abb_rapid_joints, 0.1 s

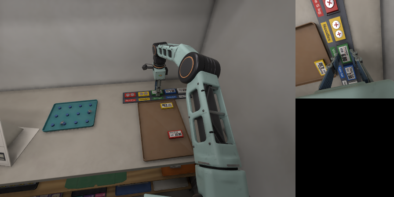R joints -3 64 25 50 -23 70 -80, 683 151 41, 1 1 -100, 98 22 1, 39. Torso joints 350. Base. Camera -4 142 639, 71 7 -70, 10 -99 0
MoveAbsJ [-2.9,63.7,24.6,49.9,-23.2,69.9,-79.8], vmax, fine, tool0;
g_MoveTo 39.2;
Set_torso [350.1];
Set_base [0.0,0.0,0.0];

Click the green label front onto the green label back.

MoveAbsJ [-3.1,64.7,24.5,49.5,-23.2,69.9,-80.0], vmax, fine, tool0;
g_MoveTo 30.4;
Set_torso [348.9];
